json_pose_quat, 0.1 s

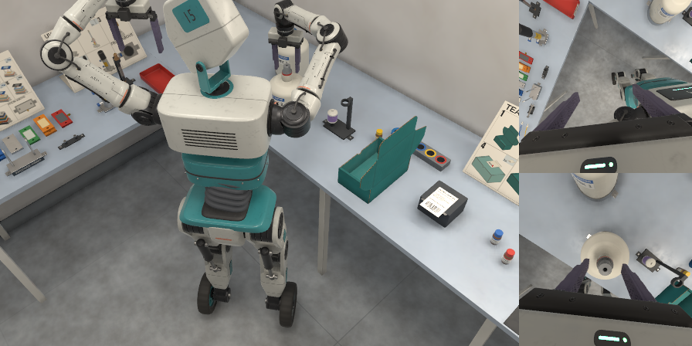R 558 -129 251, 0 0 -100, -17 -99 0, 78. L 222 299 547, 0 0 -100, 0 -100 0, 128. Base. Camera -1013 -419 1413, 64 19 -75, 19 -98 -8
{"right": {"position": [0.558, -0.129, 0.251], "rotation": [0.002, 0.996, -0.087, -0.001], "gripper": 0.078}, "left": {"position": [0.222, 0.299, 0.547], "rotation": [0.000, 1.000, 0.000, 0.000], "gripper": 0.128}, "base": [0.000, 0.000, 0.000]}

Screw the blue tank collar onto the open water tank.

{"right": {"position": [0.556, -0.138, 0.279], "rotation": [0.001, 0.995, -0.100, 0.000]}}
